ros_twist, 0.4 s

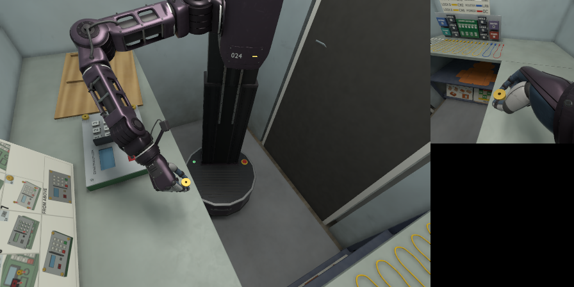R 504 -192 986, -14 59 -79, 97 23 0, 10, tips 13 24 104, 13 56 105, 6 37 54, -9 36 48, -18 35 44. Base. Camera 788 -158 1501, -64 8 -77, 4 100 7

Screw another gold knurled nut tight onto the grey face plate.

twist: {linear: {x: -0.001, y: 0.001, z: 0.001}, angular: {x: 0.00, y: 0.00, z: 0.00}}
gripper: {position: 0.000}
thumb: {thumb_x: 0.000, thumb_y: 0.000, thumb_z: 0.000}
index: {index_x: 0.000, index_y: 0.000, index_z: 0.000}
middle: {middle_x: 0.000, middle_y: 0.000, middle_z: 0.000}
ring: {ring_x: 0.000, ring_y: 0.000, ring_z: 0.000}
little: {little_x: 0.000, little_y: 0.000, little_z: 0.000}
cmd_vel: {linear: {x: -0.028, y: -0.079}, angular: {z: -0.277}}
